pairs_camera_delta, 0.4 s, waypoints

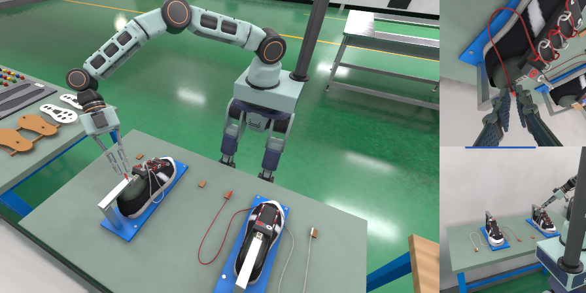R -304 65 672, 38 92 8, 84 -38 39, 12. Base. Camera 698, 2 -71 -71

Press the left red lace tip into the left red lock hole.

position x=+2 y=+7 z=+2 grip=-12 | base forward=+0 left=+0 turn_left=+0.0
